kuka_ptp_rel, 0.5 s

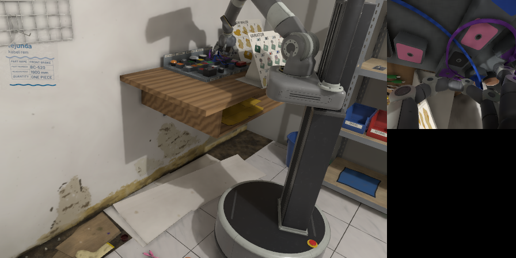R joints 39 51 -26 80 -7 28 -53, 428 -685 924, 1 -55 -84, 99 -8 6, 0, tips 0 -15 159, 30 94 177, 0 2 157, -30 94 177. Torso joints 753. Base. Camera 218 1287 1351, 18 -87 -45, -97 -23 7

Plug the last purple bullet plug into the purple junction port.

PTP_REL {A1 5.42, A2 -4.94, A3 4.89, A4 -0.87, A5 2.06, A6 9.46, A7 -8.78}
